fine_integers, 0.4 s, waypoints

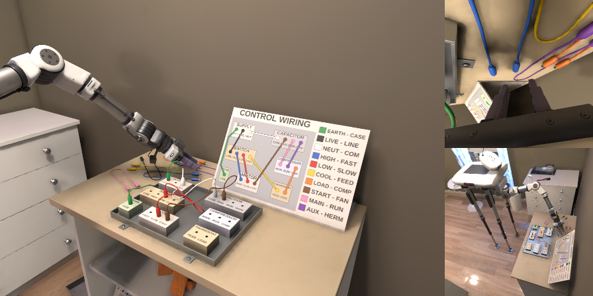R 925 -187 51, 52 -57 -64, 74 67 0, 36. Base. Camera 90 -835 560, 78 49 -39, 53 -85 1
92517,-18677,5088,9326,21051,-4337,3563,0,0,0

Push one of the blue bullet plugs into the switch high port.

92559,-18476,1662,10304,20760,-4800,3563,6,5,1
